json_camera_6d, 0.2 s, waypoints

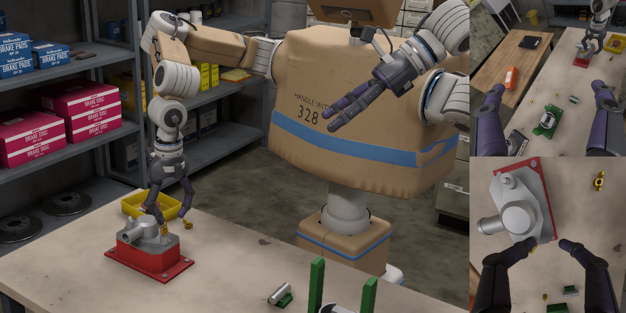R -140 129 1241, -1 92 39, 80 -23 56, 34, tips 0 -26 146, 0 24 146. L 160 -63 923, -78 59 20, 10 -20 97, 126, tips 0 75 146, 0 -74 147. Base. Camera 1526, 1 -92 -40
{"right": {"position": [-0.140, 0.129, 1.241], "rotation": [-0.606, -0.311, 0.732, 0.795, -0.227, 0.562], "gripper": 0.034, "thumb": [0.000, -0.026, 0.146], "index": [0.000, 0.024, 0.146]}, "left": {"position": [0.160, -0.063, 0.923], "rotation": [-0.613, -0.784, -0.102, 0.095, -0.202, 0.975], "gripper": 0.126, "thumb": [0.000, 0.075, 0.146], "index": [0.000, -0.074, 0.147]}, "base": [0.000, 0.000, 0.000]}

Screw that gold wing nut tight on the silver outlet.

{"right": {"position": [-0.120, 0.131, 1.236], "rotation": [-0.601, -0.316, 0.734, 0.799, -0.235, 0.553], "gripper": 0.032, "thumb": [0.000, -0.024, 0.146], "index": [0.000, 0.025, 0.146]}, "left": {"position": [0.159, -0.063, 0.923], "rotation": [-0.613, -0.783, -0.103, 0.095, -0.202, 0.975], "gripper": 0.126, "thumb": [0.000, 0.075, 0.146], "index": [0.000, -0.074, 0.147]}, "base": [0.000, 0.000, 0.000]}
